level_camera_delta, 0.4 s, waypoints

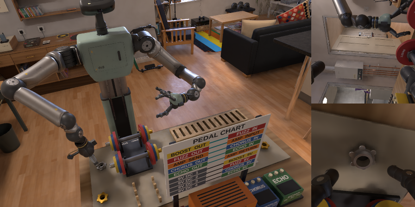R -400 892 747, 14 98 13, -57 -3 82, 64, tips 0 -42 145, 23 99 132, 0 40 147, -23 103 129. L -40 690 919, -87 -4 -48, -3 100 -3, 100, tips 0 60 145, 23 -102 129, 0 -58 146, -23 -102 129. Base. Camera 980, -5 59 81, 100 8 0

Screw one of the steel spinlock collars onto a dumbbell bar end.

R510541508500500500494t500503500i500504496m500496500r500500500 L499500500500499500501i500500500m500500500r500501501 B500500500
